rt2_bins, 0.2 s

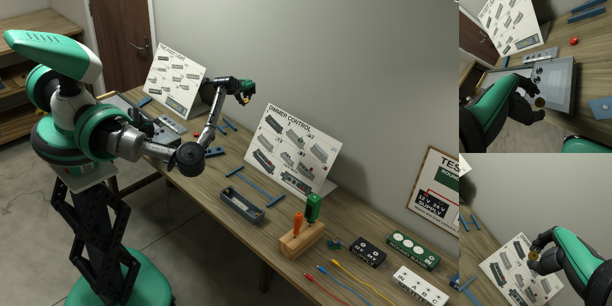R 594 -281 1289, 35 -3 -94, 88 34 32, 18, tips 15 29 125, 24 61 125, 6 63 125, -10 43 56, -22 42 51. L 375 148 958, 1 0 -100, -78 -62 0, 37, tips 15 -21 125, 24 -73 126, 6 -73 125, -10 -40 66, -22 -39 60. Base. Camera -494 -1367 2232, 53 57 -62, 74 -67 2

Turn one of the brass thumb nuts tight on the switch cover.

0 128 128 128 128 128 128 248 128 128 128 128 128 128 128 128 128 128 128 128 128 128 128 128 127 124 128 128 128 187 128 124 128 128 132 128 128 131 128 128 128 128 128 128 128 128 128 128
